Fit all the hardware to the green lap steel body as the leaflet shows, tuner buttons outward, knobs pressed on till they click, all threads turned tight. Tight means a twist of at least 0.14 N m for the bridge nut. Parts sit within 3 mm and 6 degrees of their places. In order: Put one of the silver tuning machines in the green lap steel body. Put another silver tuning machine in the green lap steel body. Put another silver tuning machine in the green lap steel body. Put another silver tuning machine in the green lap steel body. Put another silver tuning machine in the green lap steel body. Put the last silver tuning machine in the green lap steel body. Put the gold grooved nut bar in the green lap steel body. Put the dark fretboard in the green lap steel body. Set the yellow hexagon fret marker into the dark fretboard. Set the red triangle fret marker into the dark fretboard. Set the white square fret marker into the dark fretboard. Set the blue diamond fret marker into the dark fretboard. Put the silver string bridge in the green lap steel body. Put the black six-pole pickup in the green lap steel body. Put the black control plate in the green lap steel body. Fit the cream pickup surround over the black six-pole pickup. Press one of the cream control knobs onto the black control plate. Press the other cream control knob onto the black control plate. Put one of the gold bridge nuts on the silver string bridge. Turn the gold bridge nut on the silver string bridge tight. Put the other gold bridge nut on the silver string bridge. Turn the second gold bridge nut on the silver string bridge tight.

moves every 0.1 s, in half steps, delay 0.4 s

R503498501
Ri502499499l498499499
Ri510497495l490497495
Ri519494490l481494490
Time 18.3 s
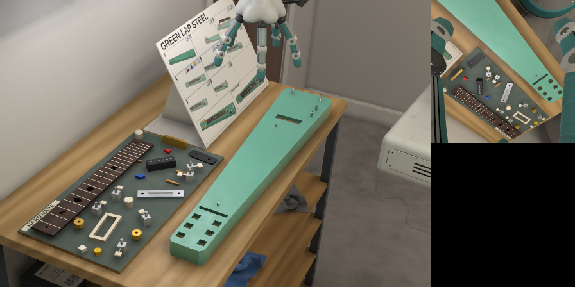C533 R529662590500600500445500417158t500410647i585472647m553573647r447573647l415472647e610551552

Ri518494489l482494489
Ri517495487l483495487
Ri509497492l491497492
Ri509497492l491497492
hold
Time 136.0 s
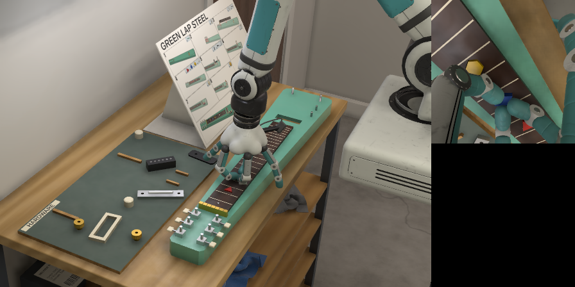C533 R523733574496600499456497410009t500487632i589471645m507510633r492510633l400468640e552573564

Rm500501500r500501500
Rt500498500m501502500r499502500
Rt500497500i511496494m502502500r498502500l494498495
R501496502t500499500i516495491m501501499r499501499l491497493
R496478500500498500500t500496500i515495490m502503499r498503499l493497495
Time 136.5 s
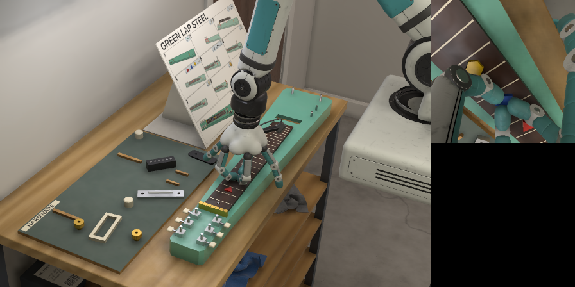C533 R523733574496600499456497410010t500487633i589471645m508510633r492510633l400468640e552573564

R486460497500494500500t500493500i512496491m504506500r496506500l495498496
R453462491500484500500t500493500i509497493m505506500r496507500l495498495
R417474487501472497500t500495500i506498495l494498495
R388486481501462497500
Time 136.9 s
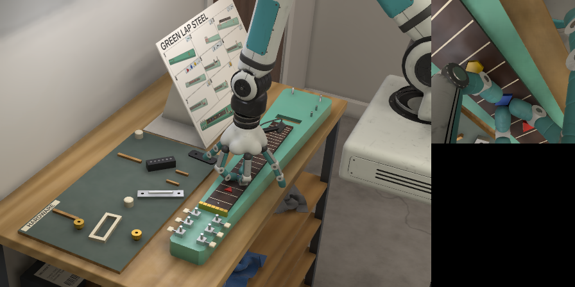C533 R523733575496600499456497410014t500485633i599468640m509512633r491512633l397467638e552573564

R374496479501458497500r499501500
R372508478501458497500i501499499l496499496
R378518477501460497500l497499497
R411536483502468499500
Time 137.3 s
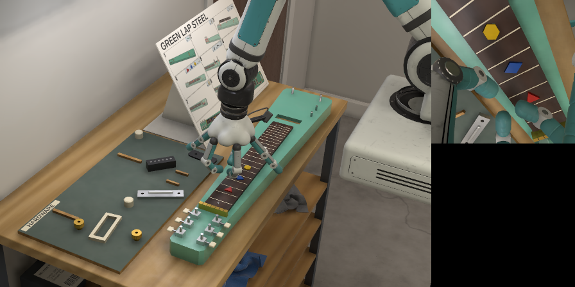C533 R513727573497600499467498406029t500477633i612464630m513518632r487518632l392465633e553570560

R444550491501480502500
R477546497
R496530500501498502500
R503514501
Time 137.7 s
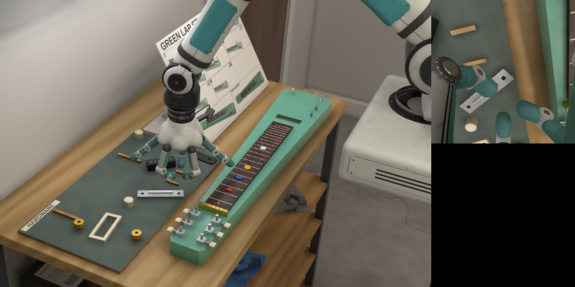C533 R485728568500600500497500400031t500477632i612463630m514518632r486519632l389464631e541581555

hold
hold
hold
R503504501
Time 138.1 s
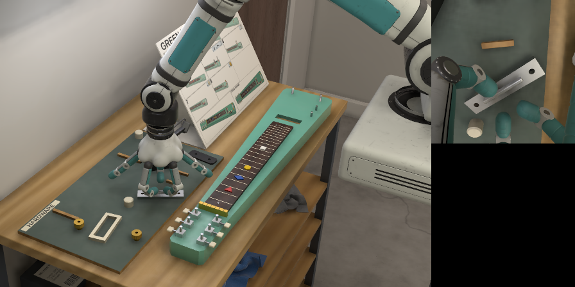C533 R477737566500600500507500400031t500476633i613463629m514518632r486519632l388464630e534591555

R503510503
R503516503
R503516501
R502512499
R502506499498500501500
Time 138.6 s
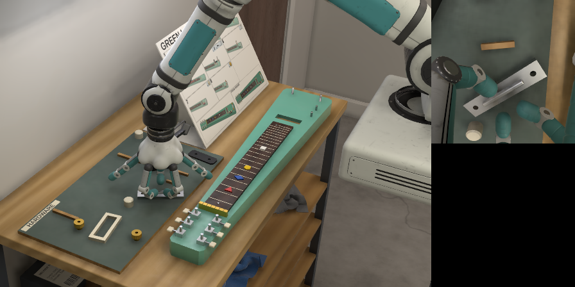C533 R478739566500600501507501400031t500476633i613463629m514518632r486519632l388464630e534591555

hold
hold
hold
R501500502t500503500m498498500r502497500l499499499
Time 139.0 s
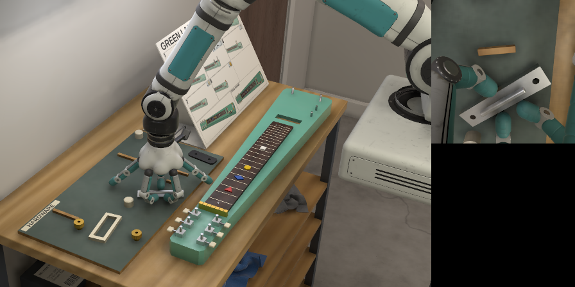C533 R478742567500600500507500400031t500476633i613463629m514518632r486519632l388464630e533594555

Rt500505500m497497500r503496500
R503500501t500505500m497496500r503496500
Rt500499500m499498500r501498500l499500499
Rt500502498i499500500m499498498r501498498
Rt500506495i497501503m498496496r502495496l503501503
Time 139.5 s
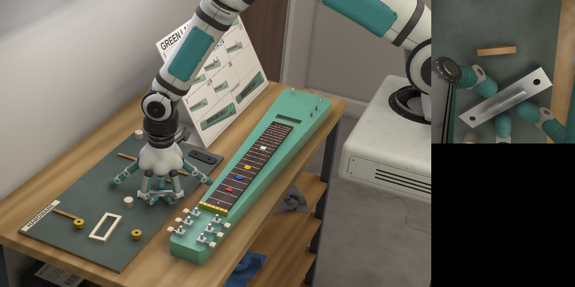C533 R477743567500600500507500400030t500477633i613463629m514518632r487519632l388464630e532594556

Rt500509494i494502505m496495495r504494495l506502505
Rt500508495i494502505m497495496l507503506
R503496501i494502505m497494497l506502505
R503494501i494502505r502493496l506502505
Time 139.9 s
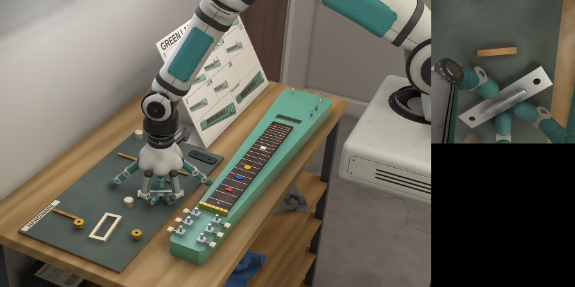C533 R478743567500600500507500400025t500479633i611463630m512516632r489516633l389464631e532595556

R503494501i494502504m498493496l506502505
R503492501i494502504
R503488501i494502504
R503482501i494503504m499493496
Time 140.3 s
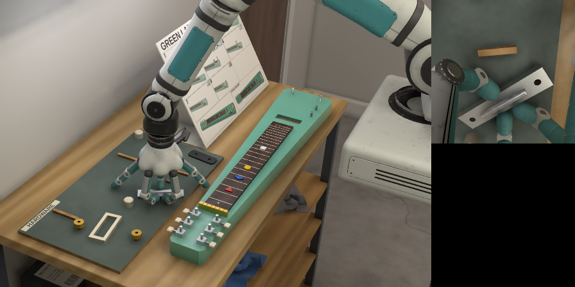C533 R477743567500600500507500400023t500480632i605465636m510517632r490517632l394466636e532594556

R505468502
R509454505500502500500
R526438520500504500500i498500501r501492496
R548434537500506500500
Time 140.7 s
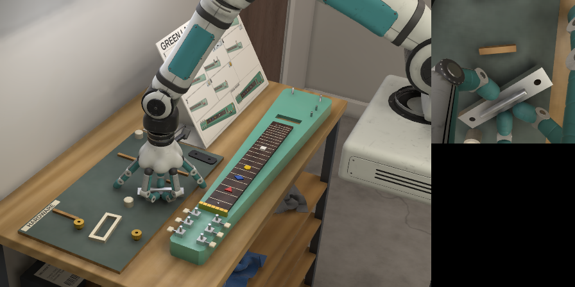C533 R477741567500600500507500400023t500480632i598468641m510516632r490516632l399467639e533593556

R571448557500508500500
R588470572499510498500
R596486579499512498500i498501501m500492495r500492495
R595494582500514500500
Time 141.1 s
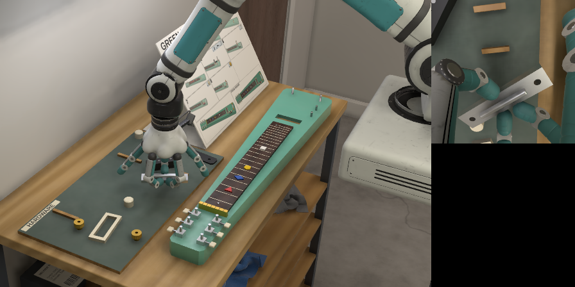C533 R480733568500600500505500400023t500480632i594470643m510516632r490516632l400467640e538586556

R593498583502514499500
R592500585502512499500
R591498588500512500500
R589498589500512500500
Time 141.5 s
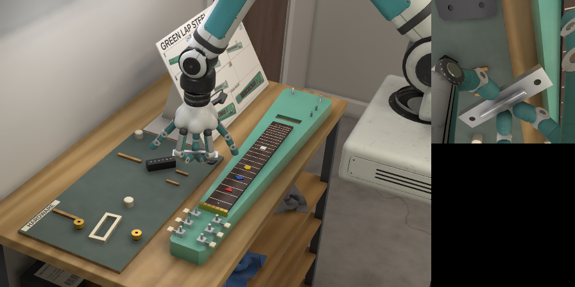C533 R499725585500600499497499400023t500480632i592470644m510516632r490516632l400467640e548576563

R587498590502512499500
R585498590501512497500
R584498593501514497500
R581500596502514499500i499500500m501492496r499492496
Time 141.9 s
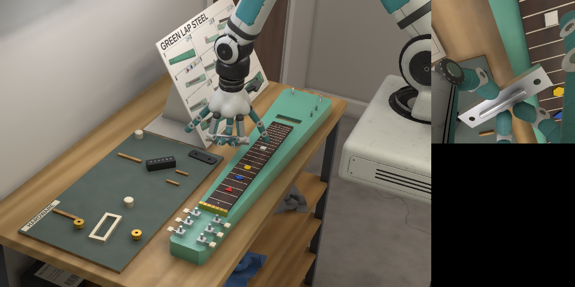C533 R518725603499600499487499401023t500480632i592470644m510516632r490516632l400467640e557573574

R579500597500512500500
R579498597500512500500i498500500
R576498599502512499500
R574498599502512499500
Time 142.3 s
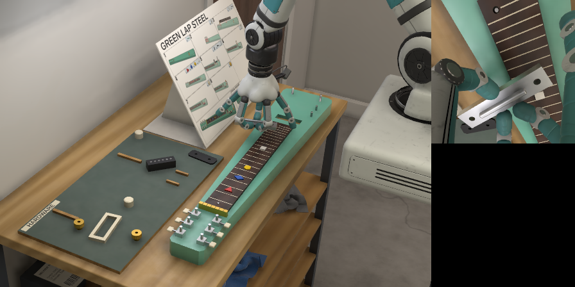C533 R534725620500600499479499402023t500480632i592470644m510516632r490516632l400467640e567572585

R572498600502512499500
R570498601502514499500
R568498602501514497500
R563498599501512497500i500501501m502492496r498492496
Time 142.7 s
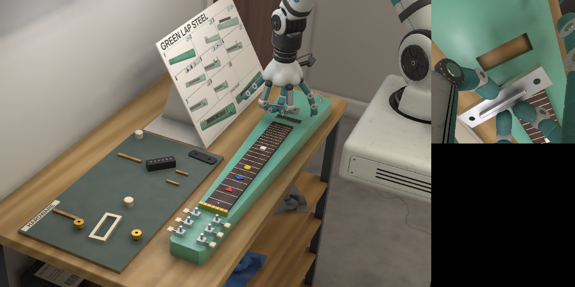C533 R553725644499600499469499405023t500480632i589471645m511516632r490516632l400467640e577575596

R553498586502510499500
R542502565502508499500
R523510536
R506516510
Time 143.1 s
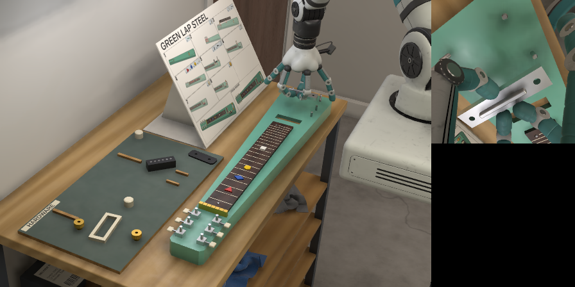C533 R568725666500600499460499408023t500480632i589471645m511516632r490516632l400467640e586581606

R499510498
hold
hold
hold
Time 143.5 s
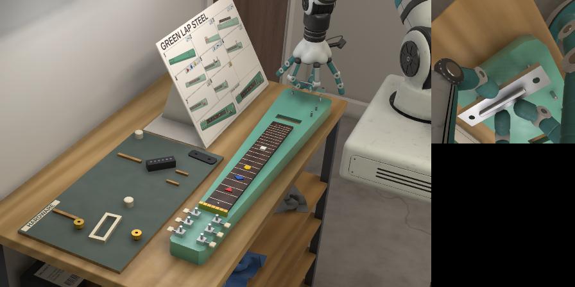C533 R575727678500600499456499410024t500479633i589471645m512515632r488515632l400467640e591588612

hold
hold
R500498494
hold
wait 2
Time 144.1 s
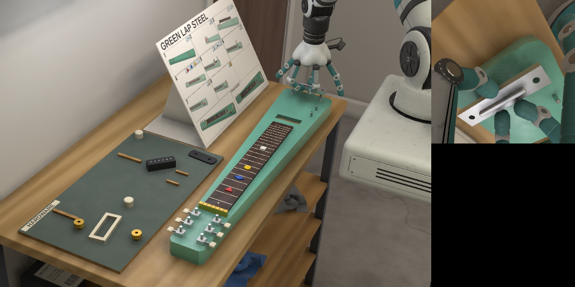C533 R575728678500600500456500410024t500479633i589471645m513515632r488515632l400467640e591589613

hold
hold
Rt500509494m499493496r500493497
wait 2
R499498498499500503500
R498498496495500504500
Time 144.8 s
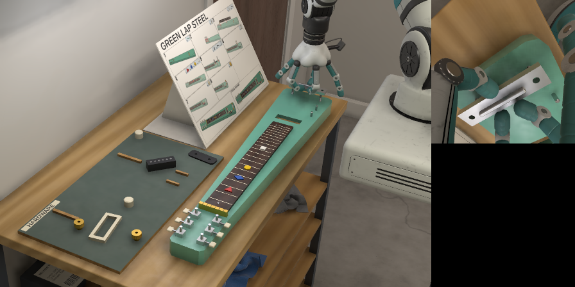C533 R574728678500600500456500410024t500479633i589471645m513515632r488515632l400467640e591589613

R498500496493500505500
R499500498492502506500
R499500498
R501502497
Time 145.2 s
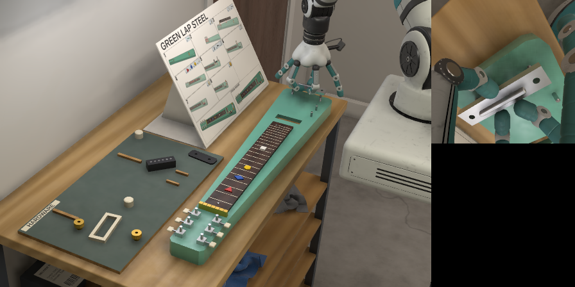C533 R574728678500600499456499410024t500479633i589471645m512515632r488515633l400467640e591589613

R500502496
R501502497
R501502497
R501504497
